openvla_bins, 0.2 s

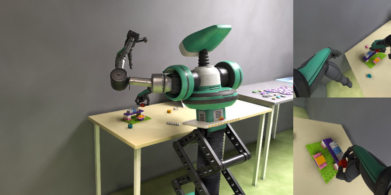R -31 64 2119, -2 97 25, -96 -9 27, 16, tips 18 25 107, 17 67 108, 6 45 63, -10 42 56, -22 42 51. L -130 -201 1848, -2 97 24, 57 21 -79, 96, tips 15 12 123, 21 -106 124, 4 -106 125, -13 -107 122, -28 -104 102. Base. Camera 1428, 2 -97 -25

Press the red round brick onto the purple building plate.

98 129 107 128 127 127 2 128 128 128 128 128 128 128 128 128 128 128 128 128 128 128 128 128 128 128 128 128 255 128 128 128 128 128 128 128 128 128 128 128 128 128 128 128 128 128 128
